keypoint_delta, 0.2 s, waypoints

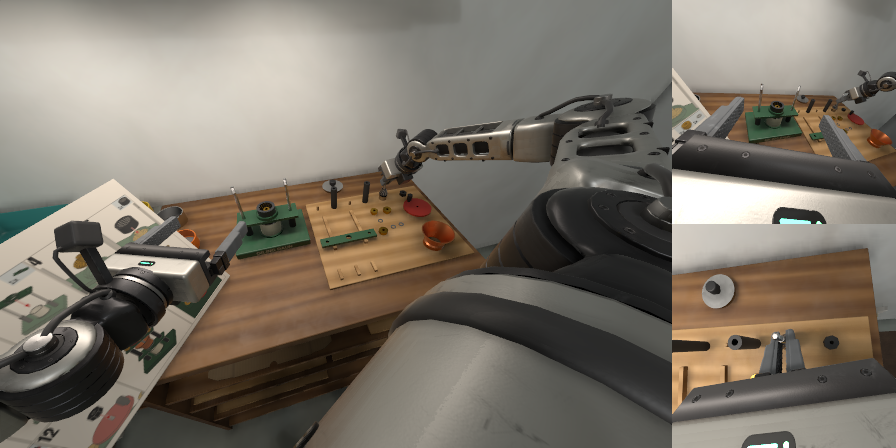R 162 420 636, -23 82 52, 91 0 41, 7. L -208 260 260, 10 17 98, 99 0 -10, 106. Base. Head -44 44. Camera 501, 0 70 72, 100 0 0

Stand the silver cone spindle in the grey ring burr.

R487478489505500503492500497 L500500500 B500500500
